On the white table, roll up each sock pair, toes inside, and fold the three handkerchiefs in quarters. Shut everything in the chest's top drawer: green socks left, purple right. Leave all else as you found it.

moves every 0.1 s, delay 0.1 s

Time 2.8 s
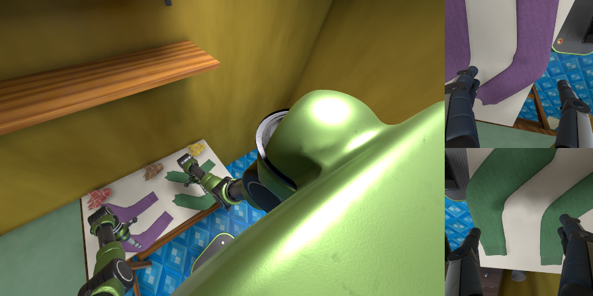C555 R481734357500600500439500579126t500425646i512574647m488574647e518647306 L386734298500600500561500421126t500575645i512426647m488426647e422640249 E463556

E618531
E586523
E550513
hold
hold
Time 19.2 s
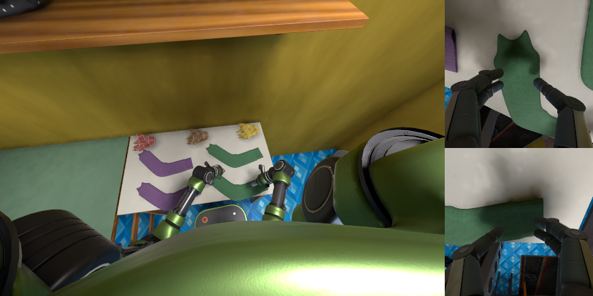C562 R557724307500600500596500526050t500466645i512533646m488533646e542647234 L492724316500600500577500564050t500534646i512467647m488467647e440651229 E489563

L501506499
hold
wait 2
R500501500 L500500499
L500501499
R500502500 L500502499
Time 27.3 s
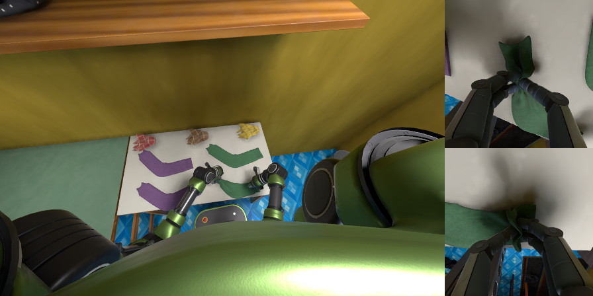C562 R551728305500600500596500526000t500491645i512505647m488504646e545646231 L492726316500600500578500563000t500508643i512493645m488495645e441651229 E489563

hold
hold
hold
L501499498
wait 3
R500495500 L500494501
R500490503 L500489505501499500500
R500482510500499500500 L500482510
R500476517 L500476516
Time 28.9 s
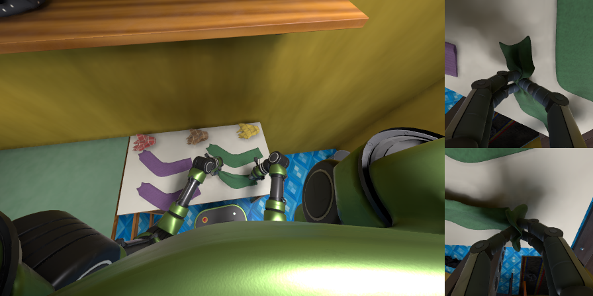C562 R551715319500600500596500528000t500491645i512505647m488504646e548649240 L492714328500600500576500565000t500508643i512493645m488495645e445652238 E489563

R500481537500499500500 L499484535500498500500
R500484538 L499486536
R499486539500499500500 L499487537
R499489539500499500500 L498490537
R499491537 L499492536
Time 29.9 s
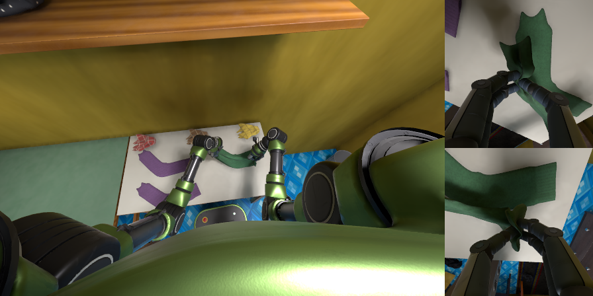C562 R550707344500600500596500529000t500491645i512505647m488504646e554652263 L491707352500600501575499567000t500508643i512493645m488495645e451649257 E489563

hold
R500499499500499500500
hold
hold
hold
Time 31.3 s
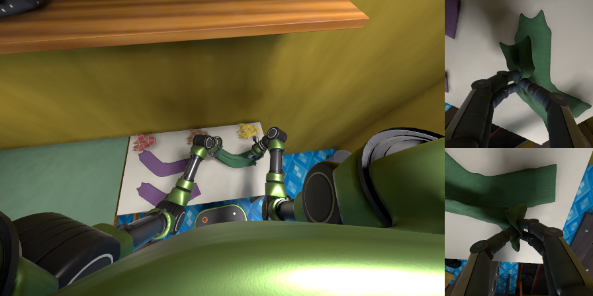C562 R550709345500600499595500530000t500491645i512505647m488504646e554651265 L491709353500600500575500566000t500508643i512493645m488495645e451649259 E489563

R499514512 L499515511
R499515514 L499516513
R499515515 L499515514
R499514516 L499515515
R499514516501499500500 L499514516500499500500
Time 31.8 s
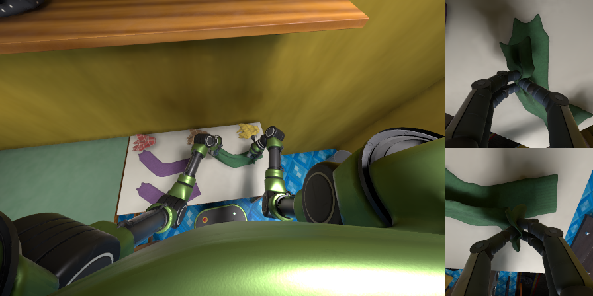C562 R550715351500600500595500530000t500491645i512505647m488504646e555651271 L491715358500600500575500567000t500508643i512493645m488495645e453647265 E489563

R499514516 L499514516
R499515515 L499515515
R499516514 L499516513
R499517512 L499517511
R499517510 L499517509
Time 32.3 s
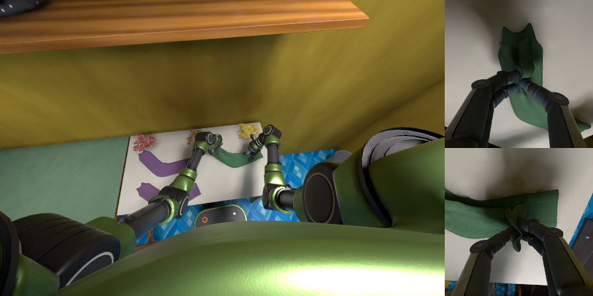C562 R550721357500600500595500531000t500491645i512505647m488504646e555650278 L490722364500600499574501567000t500508643i512493645m488495645e454645272 E489563

R499514508 L498514507
R499511505 L499511504
R499506503 L499506502
hold
hold
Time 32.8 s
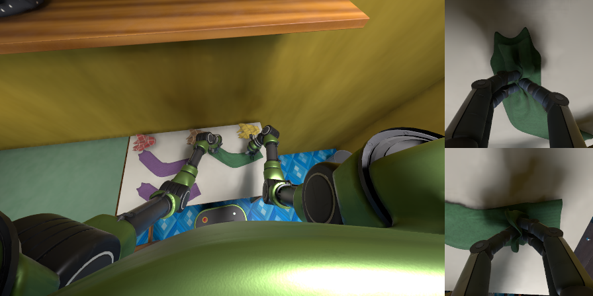C562 R550726359500600501595500531000t500491645i512505647m488504646e556649281 L490726366500600499574500567000t500508643i512493645m488495645e455643275 E489563

hold
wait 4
R499501498 L499501499
R499502496 L499502499
R499504495499499499500 L499503499501499500500
R499504495 L499503499
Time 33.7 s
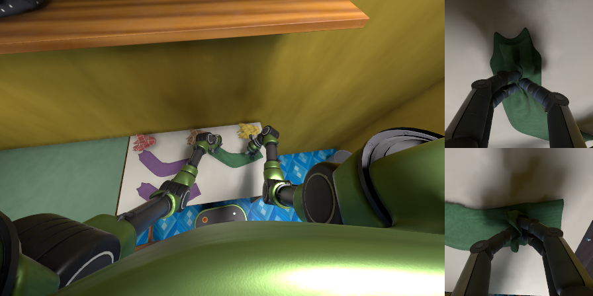C562 R549727359500600500595500531000t500491645i512505647m488504646e556649281 L490727367500600500574500568000t500508643i512493645m488495645e455643276 E489563

L499503498
hold
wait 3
Rt500521488m500483491 Lt500481490i500515493m500514493
Rt500511493i500492495m500494495 Lt500492495i500505497m500504497
Rt500490500i500513500m500514500 Lt500512501i500486501m500484501
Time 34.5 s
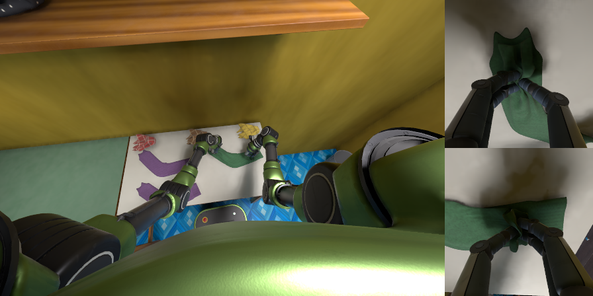C562 R549727358500600500595500532000t500491644i512505646m488504646e556649281 L490727367500600500573500568000t500508643i512493645m488495645e455643276 E489563

Rt500476501i500526500m500526501 Lt500526502i500478502m500471502
Rt500472502i500525501m500525502 L499499499t500530502i500472501m500471502
Rt500481501i500520500m500520500 Lt500520501
Rt500491500i500510500m500510500 Lt500508500i500486499m500490499
Li500494500m500496500
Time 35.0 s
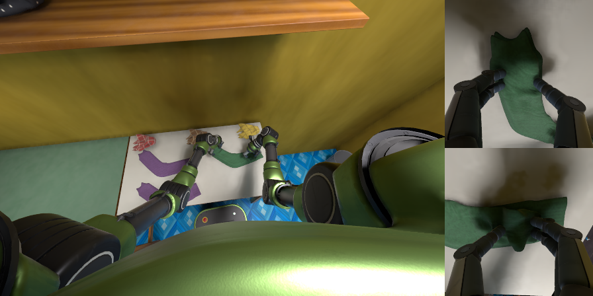C562 R549728358500600500595500532050t500465645i512532646m488532647e556649281 L490728367500600500573500568055t500537645i512465646m488465646e455643275 E489563

Rt500499500 Li500499500m500499500
R501500499t500501500
R502500500 L500500499
R503500500
R503500500
R503500500 L500500499
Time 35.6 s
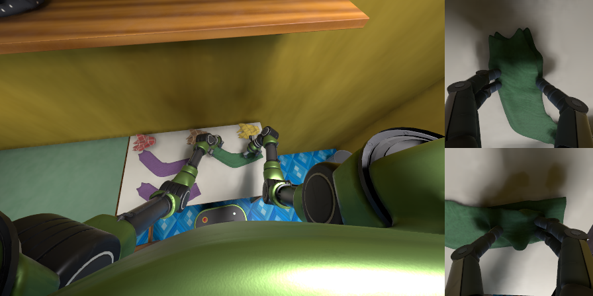C562 R550728358500600500595500532051t500465645i512533646m488533647e556649281 L490728367500600500573500568057t500537645i512463646m488464646e455643276 E489563

R504500500
R504500501
R504499501
R504500501 Li500501500
hold
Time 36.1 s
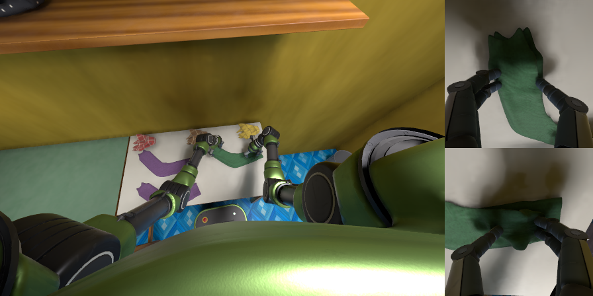C562 R552728359500600500595500532051t500465645i512533646m488533647e556649282 L490728367500600500574500568057t500537645i512463646m488464646e455643276 E489563

R503500500
R503500500
R504500500i500502500m500502499 L499500499i500502501
R504500501
R504499501m500502500
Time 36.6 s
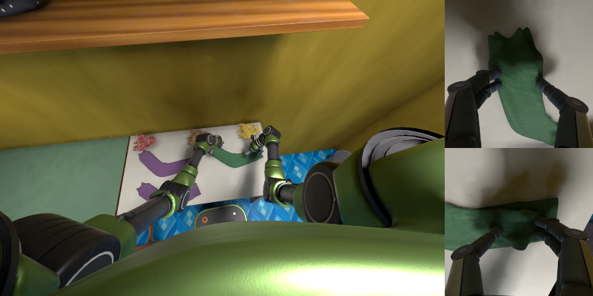C562 R553728359500600500595500532052t500465645i512534646m488533646e557649283 L490728367500600500574500568056t500537645i512464647m488464646e455643276 E489563

R504499501
R504500500i500501501
R503500500
R502500500
Li500501499
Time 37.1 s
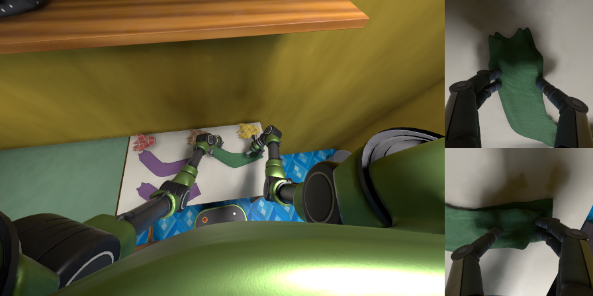C562 R555728360500600500595500532052t500465645i512534647m488535646e557648284 L490728367500600500573500568056t500537645i512464647m488464646e455643276 E489563

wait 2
R500500499m500500501 Li500501500
hold
Ri500502500
R500496499 L499495499
R499490499500501501500 L498488498
R497480499500503501500 L495477497
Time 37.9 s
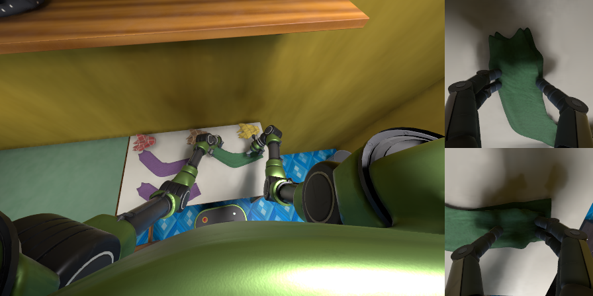C562 R555727360500600500595500532052t500465645i512534647m488534647e557649283 L490727367500600500573500568056t500537645i512465646m488464646e455643275 E489563

R493469499500505501500i500501500 L490466493500501500500i500499500
R487465500501508500500i500499499m500500499 L482461488500502500500i500499500
R479470501501513500500i500499500 L470465481500504500500
R472479502500515500500 L460473475500505500500
R467486503500516500500 L454481471500506500500
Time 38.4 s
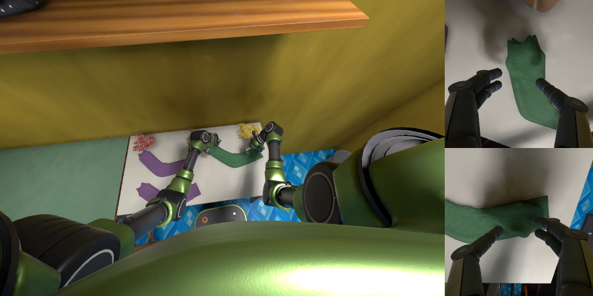C562 R548716361500600500598500517052t500465645i512534647m488534646e556650279 L480713361500600501576500565056t500537645i512464646m488464646e451647266 E489563

R465490504500515500500 L451486469499506500500
R464493505500514500500 L450490468499506500500
R462494506500513501500 L450491468499505500500
R461495506501513501500 L450493468500505500500
R459496506501513501500 L449493469500505500500
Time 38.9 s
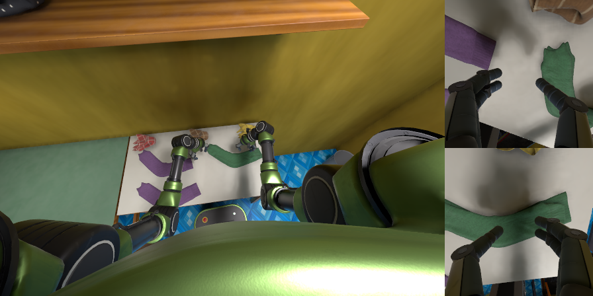C562 R535713363500600500600500500052t500465645i512534647m488534646e553650277 L462710349500600500581499559056t500537645i512464646m488464646e445651252 E489563

R456497506501514500500 L449494469500505500500
R452498508500515500500 L449494470500505500500
R448498509500517500500 L450494471499505501500
R445501509500519501500 L453493474499505501500
R443503509501520501500 L456494476499505501500
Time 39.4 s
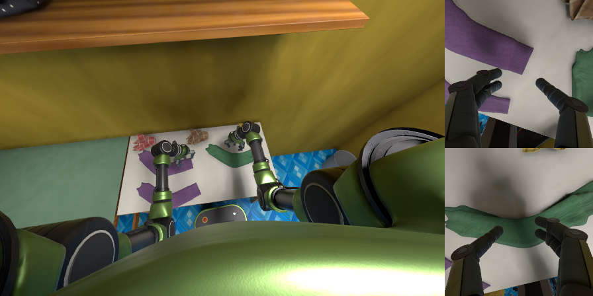C562 R514713367500600500597500475052t500465645i512534647m488534646e550650278 L440707337500600500585500553056t500537645i512464646m488464646e444651243 E489563

R443506509501520501500 L460494479500505500500
R443508510501519500500 L464495481500505500500
R444509510501518500500 L467496483500504500500
R445511510501517501500 L471496486500504501500
R452510509501515501500 L476497488
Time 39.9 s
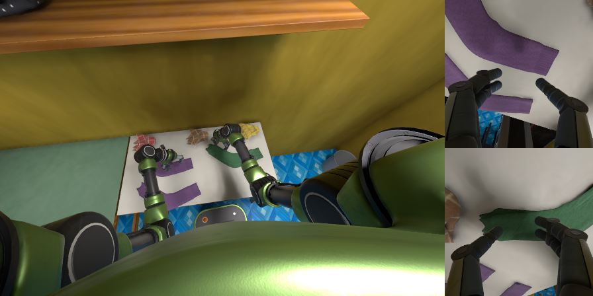C562 R491717371501600500587500451052t500465645i512534647m488534646e543648284 L426705330501600501588499547056t500537645i512464646m488464646e444652241 E489563

R462508507500512501500 L482498491499502501500
R475505504500508501500 L488499494499502500500
R486502501 L494499497
R495501500501502500500
hold
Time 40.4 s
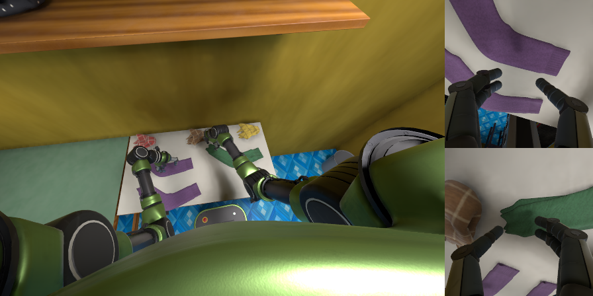C562 R483719372500600500582500443052t500465645i512534647m488534646e538646288 L422705328501600500589500545056t500537645i512464646m488464646e444651242 E489563

hold
hold
R500499499
hold
hold
L501499500
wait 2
R500504498499500499500
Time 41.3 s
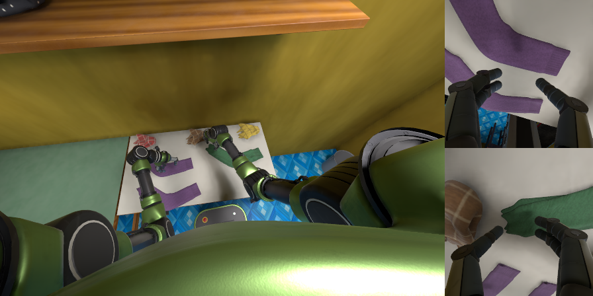C562 R482719372500600501582500443052t500465645i512534647m488534646e538646288 L422705328501600500589500545056t500537645i512464646m488464646e443651242 E489563

R498509497497500497500
R497514497496500496500
R496515497496500495500
R496515497496500495500
R496514497497500495500
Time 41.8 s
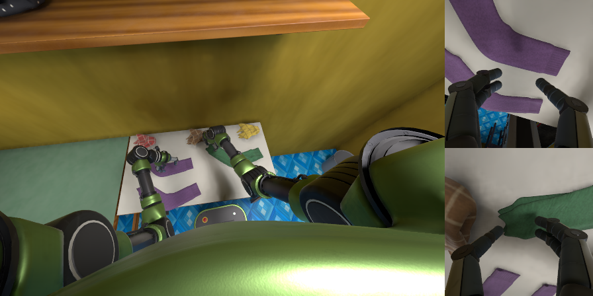C562 R481724371505600496582493443052t500465645i512534647m488534646e535644292 L422705328501600500589500546056t500537645i512464646m488464646e444651242 E489563

R497510497498500497500
hold
hold
hold
hold
hold
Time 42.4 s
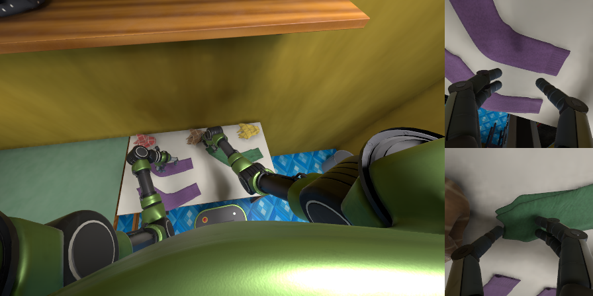C562 R481727371508599494582490444052t500465645i512534647m488534646e533643294 L422705328501600500589500546056t500537645i512464646m488464646e444651242 E489563

hold
R501499500
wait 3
R501500500
R501501500
R501502499
R500502499
R500503499
R500503499
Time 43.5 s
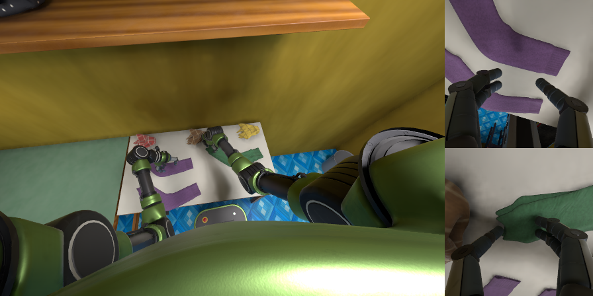C562 R481727371508599494582490444052t500465645i512534647m488534646e533643294 L422705328501600500589500546056t500537645i512464646m488464646e444651242 E489563

R501503499
R501502499
R501503499
R501504499
R501499499
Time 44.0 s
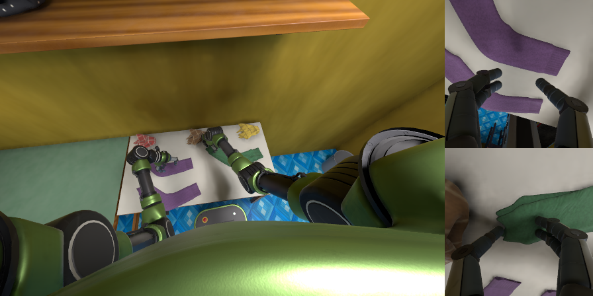C562 R480728372508600494582491443051t500466645i512534647m488534646e533643295 L422705328501600500589500546056t500537645i512464646m488464646e443652243 E489563

Rt500498501
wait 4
R501500499
R501501499
hold
hold
Rt500504500i500495500m500496500
R502501498t500505500
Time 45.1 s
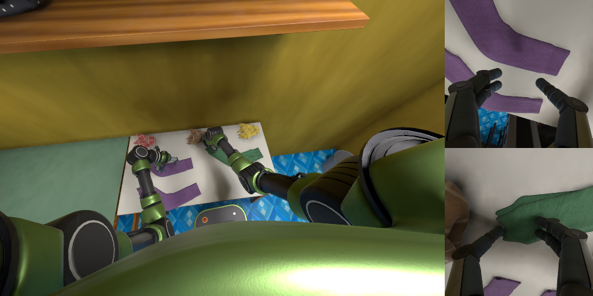C562 R480728371508600494582490444050t500466646i512532647m488533646e533643294 L422705328501600500589500546056t500537645i512464646m488464646e444651242 E489563

R503501497t500505500i500495500m500495501
R504501497t500506500i500494500m500495501
R505501496t500506500i500494500m500495500
R505501496t500506500i500494500m500494500
R505502496t500506500i500494500m500494500
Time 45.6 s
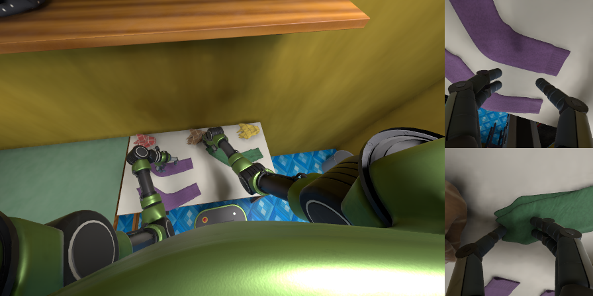C562 R481728371508600494582490443037t500472646i512525647m488527647e534643293 L422705328501600500589500546056t500537645i512464646m488464646e444651242 E489563

Rt500506500i500494500m500494500
R504502496t500506500i500494500m500494500
R505502496t500506500i500494500m500494500
R505502496t500506500i500494500m500494500
R505502496t500507499i500494499m500494499
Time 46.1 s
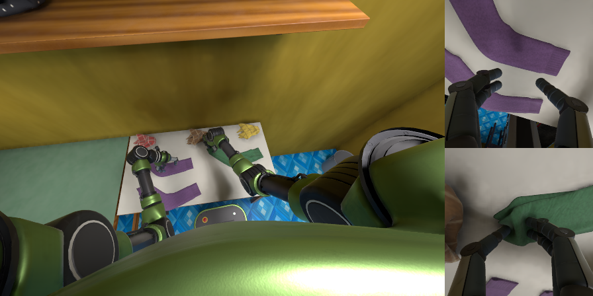C562 R482728370508600494582491443022t500478646i512517647m488519647e535644292 L422705328501600500589500546056t500537645i512464646m488464646e444651242 E489563

R505502496t500507499i500493499m500494499
R505502496t500506500m500494500
R504501496t500505500i500495500m500495500
R504501496t500505500i500495500m500495500
R504502496t500506500i500495500m500494500
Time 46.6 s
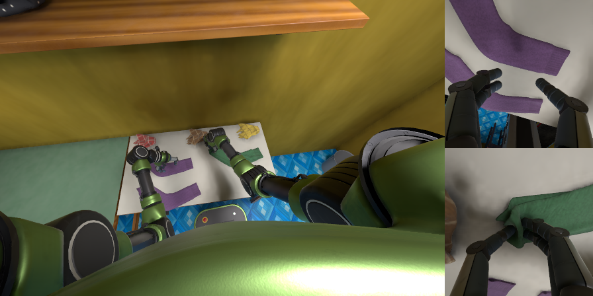C562 R484728369508599494582490444007t500487646i512511647m488512647e535645291 L422705328501600500589500546056t500537645i512464646m488464646e443651242 E489563

R504502497t500506500i500495500
R504502497t500506500i500495500m500494500
R503502497t500507499i500494500m500494499
R503502497t500503498i500494499m500493499
Rt500503498i500495499m500498499
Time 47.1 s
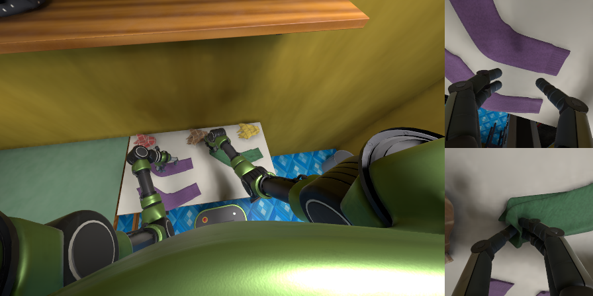C562 R485728369508600494582490444002t500489647i512507648m488508648e536645290 L422705329501600500589500546056t500537645i512464646m488464646e443651243 E489563

Rt500514494i500491496m500491496
Rt500523489i500485493m500485493
Rt500529484i500480489m500479489
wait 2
R502496498503500505500
R504492497507500510500
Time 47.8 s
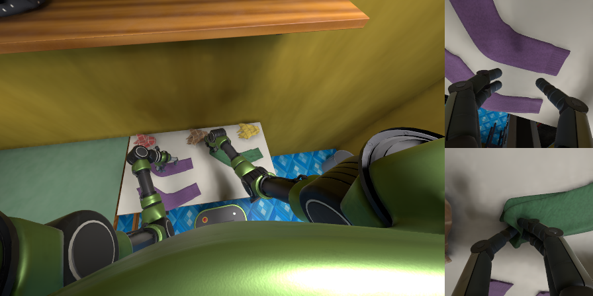C562 R485728368507600494582491444000t500490646i512506647m488507647e537645290 L422705328501600500589500546056t500537645i512464646m488464646e443651242 E489563

R505489496510500515500
R506486495512500517500m500480490
R506485495512500517500
R506486495512500516500
R504489497509500512500i500481490
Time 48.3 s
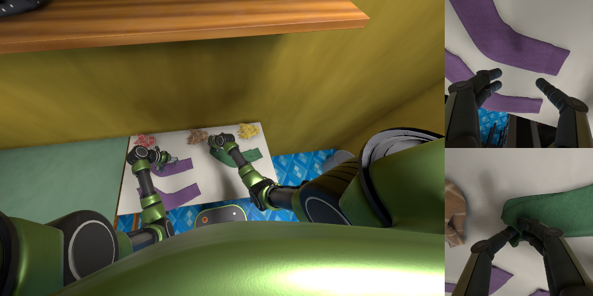C562 R486723367484598510581519445000t500490646i512505647m488506647e545650277 L422705328501600500589500546056t500537645i512464646m488464646e443651243 E489563

hold
hold
hold
hold
hold
